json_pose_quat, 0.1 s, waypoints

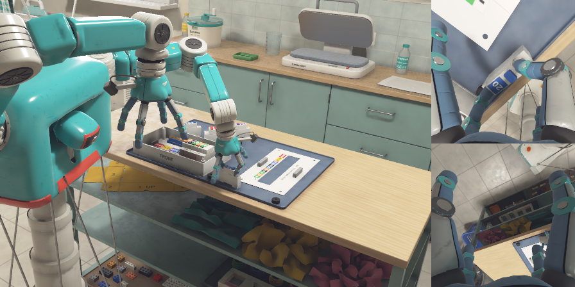R 392 -150 367, 0 0 -100, 0 100 0, 126, tips 0 -73 123, 72 0 123, 0 72 123, -72 0 123. L 475 306 66, 10 18 -98, 89 -46 1, 38, tips 0 26 121, 82 0 119, 0 -25 121, -82 0 119. Base. Camera 751 -1025 756, -22 89 -40, 97 25 4
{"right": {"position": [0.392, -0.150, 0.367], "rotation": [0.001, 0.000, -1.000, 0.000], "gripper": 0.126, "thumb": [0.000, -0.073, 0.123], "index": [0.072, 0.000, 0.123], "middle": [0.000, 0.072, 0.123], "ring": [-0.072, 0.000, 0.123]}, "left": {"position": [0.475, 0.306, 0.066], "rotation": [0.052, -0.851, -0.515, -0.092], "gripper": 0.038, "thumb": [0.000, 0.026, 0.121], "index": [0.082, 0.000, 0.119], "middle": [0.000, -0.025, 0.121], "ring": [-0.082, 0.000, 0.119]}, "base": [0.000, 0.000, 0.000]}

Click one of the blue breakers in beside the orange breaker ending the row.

{"right": {"position": [0.391, -0.150, 0.367], "rotation": [0.000, 0.000, -1.000, 0.000]}, "left": {"position": [0.445, 0.328, 0.113], "rotation": [0.043, -0.895, -0.433, -0.096], "gripper": 0.023, "thumb": [0.000, -0.009, 0.097], "index": [0.076, 0.000, 0.121], "middle": [0.000, 0.020, 0.082], "ring": [-0.079, 0.000, 0.120]}, "base": [-0.001, 0.000, 0.000]}
